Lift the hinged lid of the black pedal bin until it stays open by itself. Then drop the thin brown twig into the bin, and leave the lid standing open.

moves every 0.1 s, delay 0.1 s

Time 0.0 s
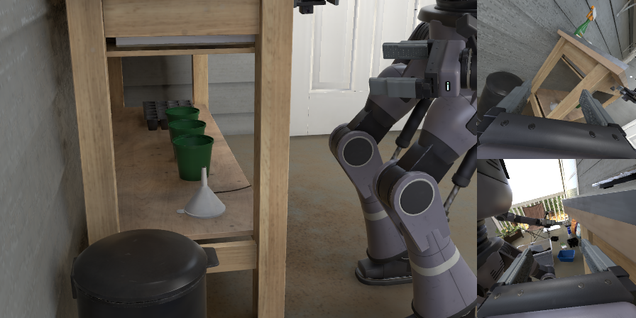C519 R548518608510506401401505490094e603499699 L558539487411507544537457582094e662498491

hold
R500501500 L500501500
R500504500e500504500 L500504500e500504500
R500508500e500509500 L500508500e500509500
R500512500e500513500 L500512500e500513500
R500516500e500516500 L500516500e500516500
R500520500e500519500 L500520500e500519500
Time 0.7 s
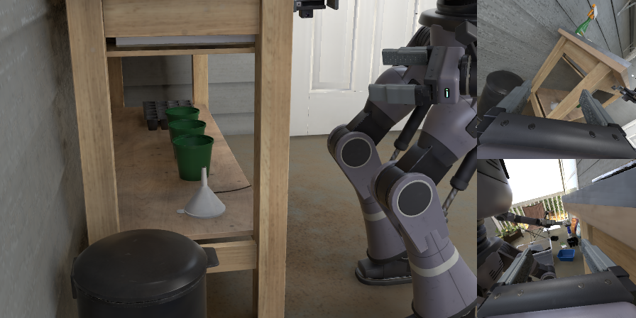C519 R548522608510506401401505490094e603502699 L558542487411507544537457582094e662501491

R500523500e500522499 L500523500e499522500
R500526500e500523498 L500526500e498524501
R500524500e500522499 L500524500e499523501
R500522500e500521500 L500522500e499521500
R500521500e500520500 L500521500e500520500
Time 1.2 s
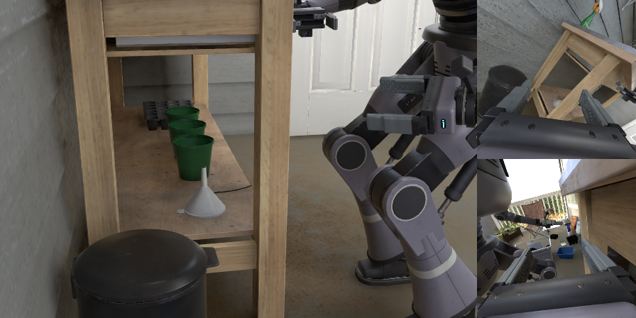C519 R548534608510506401401505490094e603514698 L558555487411507544537457582094e661513491

R500519500e500520500 L500519500e500520500
R500519500e500520500 L500520500e501520500
R500521500e500521500 L500521500e500520500
R500521500e500520500 L500520500e500520499
R500519500e500520501 L500519500e500520500
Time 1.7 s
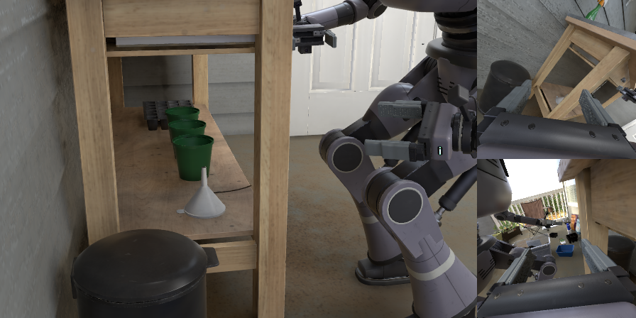C519 R548545608510506401401505490094e603525698 L558566487411507544537457582094e661524491

R500520500e500520500 L500521500e500521500
R500520500e500521500 L500521500e500520500
R500520500e500520500 L500519500e501520500
R500521500e500520500 L500520500e500520500
R500521500e500520500 L500521500e500520500
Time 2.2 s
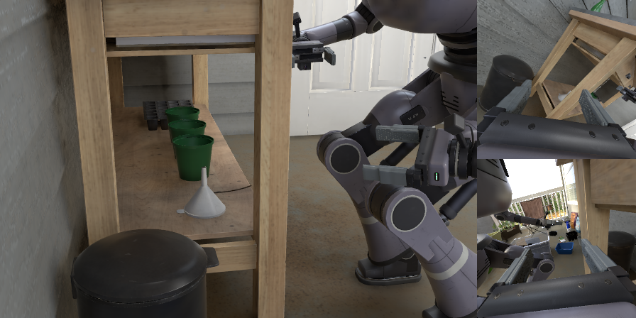C519 R548556608510506401401505490094e603536698 L558577487411507544537457582094e661535491

R500519500e500520500 L500520500e500520500
R500518500e500520501 L500519500e501519500
R500520500e500520500 L500520500e500520500
R500520500e500520500 L500520500e500520500
R500520500e500520500 L500520500e500520500
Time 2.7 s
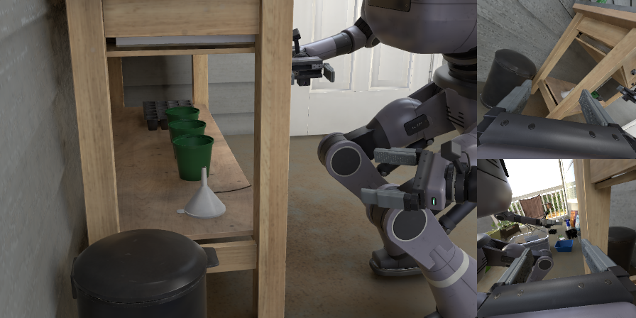C519 R548567608510506401401505490094e603547698 L558588487411507544537457582094e661546491

R500520500e500520500 L500520500e500520500
R500521500e500520500 L500520500e500520500
R500520500e500520500 L500519500e500520500
R500520500e500520500 L500520500e500520500
R500520500e500520500 L500520500e500520500
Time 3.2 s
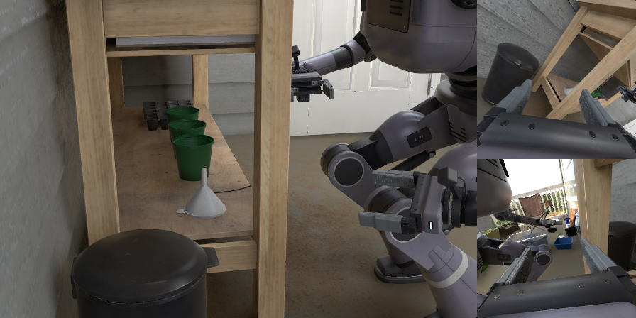C519 R548578608510506401401505490094e603558698 L558599487411507544537457582094e661557491

R500520500e500520500 L500520500e500520500
R500520500e500520500 L500520500e500520500
R500519500e500520500 L500520500e500520500
R500517500e499519501 L500517500e501519499
R500514500e499518503 L500514500e503517498
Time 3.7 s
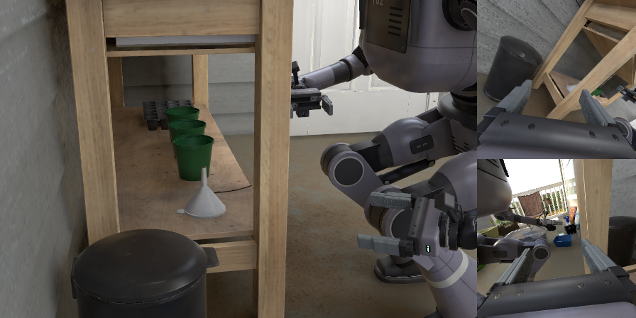C519 R548589608510506401401505490094e603568698 L558610487411507544537457582094e661568491

R500510500e499513502 L500509500e502512499
R500505500e500507500 L500505500e501506500
Re500501500 L500502500
R500501500
hold
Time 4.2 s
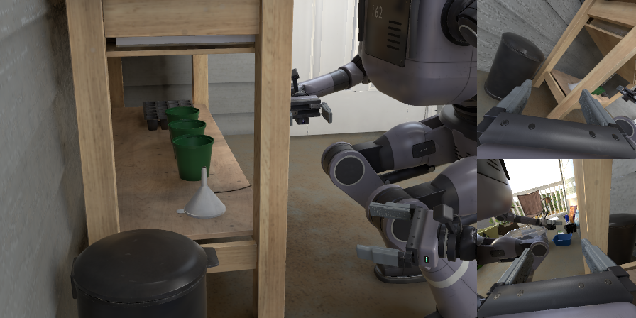C519 R548593608510506401401505490094e603574699 L558614487411507544537457582094e662573491

hold
hold
L496504500497498498500
L491509501494496495500
L486514502491494493500
L482517502489493491500
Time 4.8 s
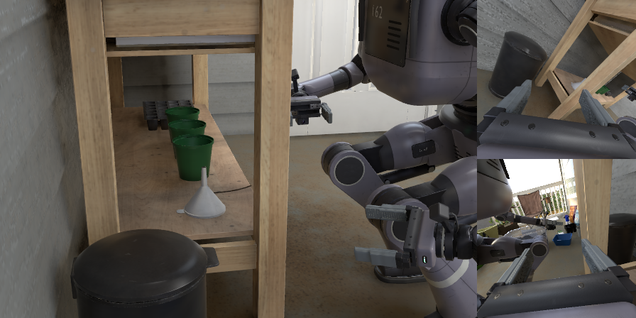C519 R548593608510506401401505490094e603574699 L556616487410512541533459585094e662573491

L481520502487492490500
L481521501487492489490
L480522500488491490500
L479523500488491490466
L476524501488491490500
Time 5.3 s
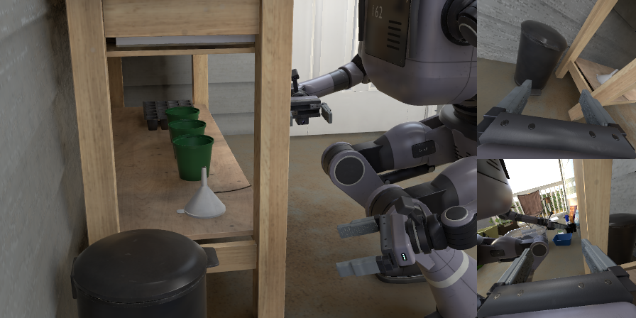C519 R548593608510506401401505490094e603574699 L546626488410536523514475596094e658573485

L473522501488490491460e455490458
L466517501489490492460e444493464
L462513503491491491460e440498475
L458503507494493490472e440500485
L457495511497494489500
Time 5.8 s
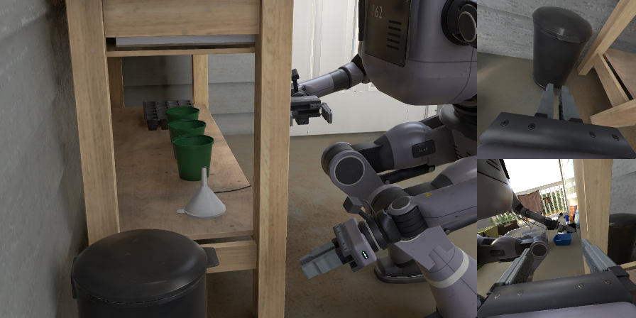C519 R548593608510506401401505490094e603574699 L528636489415552499495494600014e633570468

L460489513498495490500
L468488513499496491500
L478490510500497493500
L486493506500497495500
L493496504
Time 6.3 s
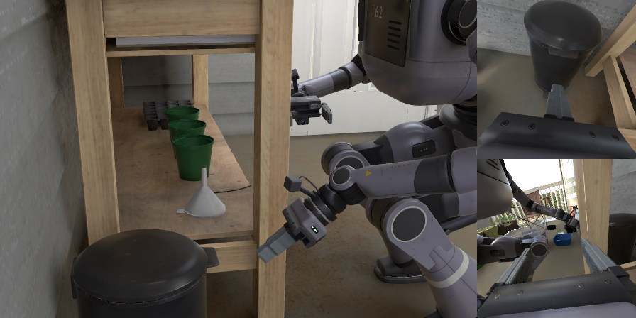C519 R548594608510506401401505490094e603574699 L509631495425565490486500599000e610570467

hold
hold
L495502499
L489505498
L482509498500499500500
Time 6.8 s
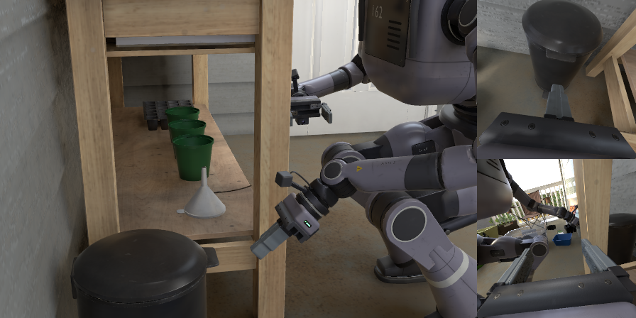C519 R548594608510506401401505490094e603574699 L506631495426567489485500599000e607571468

L476511497
L474512496500499500500
L474511496500499500500
L474510497500499500500
L477505497500499500500
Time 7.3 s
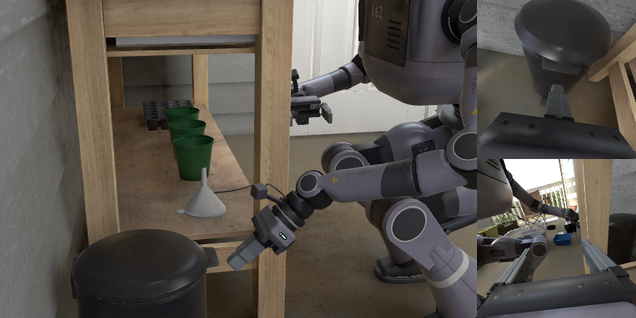C519 R548594607510506401401505490094e603574699 L494636494427567487483500599000e597574474

L486494498500499500500
L494482499
L498475500500500501500
L497470499499500503500
L495464499499500504500
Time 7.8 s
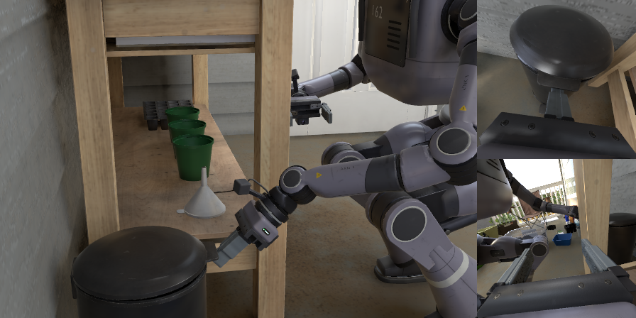C519 R548594608510506401401505490094e603574699 L488632493427567487482500598000e592572475

L492459498499500504500
L487453498499501504500
L482449497499501505500e492487493
L477449496500500506500
L472451495500500506500
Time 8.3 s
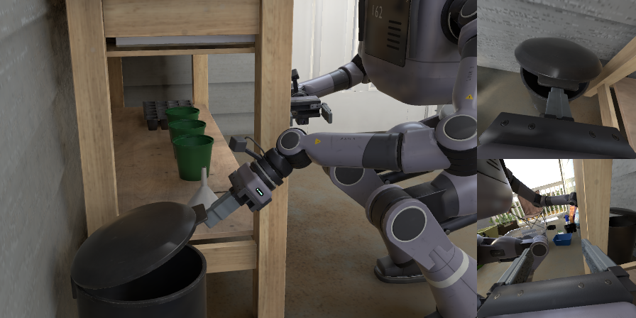C519 R548594608510506401401505490094e603574699 L482609492422561486483500598000e591566469

L468454494499501505500
L464457493499501505500
L460461493499500505500
L457465493499500505500
L457471493499500505500
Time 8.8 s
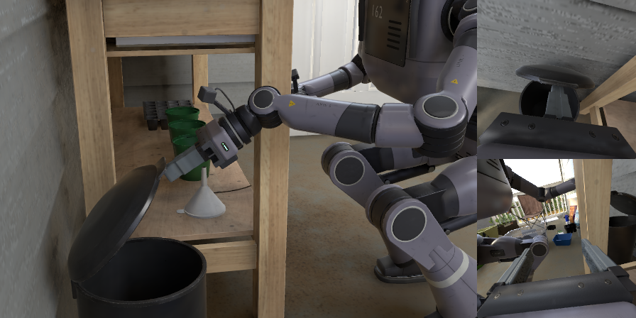C519 R548594608510506401401505490094e603574699 L464585488416553486483500599000e578558471

L456475492499500506500
L460481493499501505500
L465487493500501504500
L469491494500500503500
L474495496499500503500
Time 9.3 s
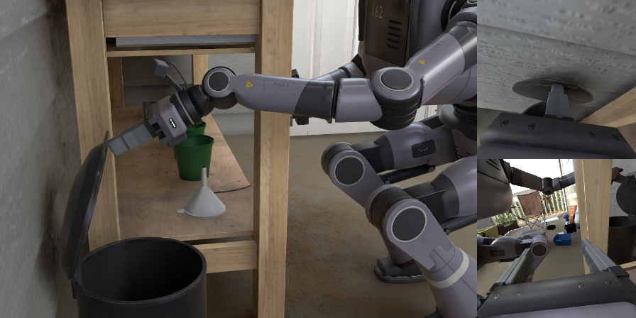C519 R548594608510506401401505490094e603574699 L442572484412545486484500599000e562549482

L480497497
L486499497500500501500
L493499498
hold
L500501500
